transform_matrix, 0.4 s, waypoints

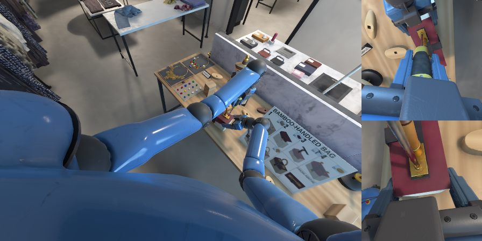R 613 -146 943, 32 62 -72, 88 -47 0, 83. L 621 -133 1131, 0 0 -100, -49 87 0, 31. Base. Head 18 60. Camera 93 20 1719, 47 15 -87, 31 -95 0
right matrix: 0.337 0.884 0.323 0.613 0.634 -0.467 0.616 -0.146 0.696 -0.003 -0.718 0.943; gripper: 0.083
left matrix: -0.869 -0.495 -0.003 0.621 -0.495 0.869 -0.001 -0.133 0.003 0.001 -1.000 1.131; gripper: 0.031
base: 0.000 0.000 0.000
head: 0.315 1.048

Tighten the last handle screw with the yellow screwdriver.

right matrix: 0.338 0.884 0.322 0.614 0.634 -0.467 0.616 -0.145 0.695 -0.004 -0.719 0.942; gripper: 0.078
left matrix: -0.131 -0.991 -0.005 0.623 -0.991 0.131 0.005 -0.134 -0.004 0.006 -1.000 1.131; gripper: 0.000
head: 0.313 1.047
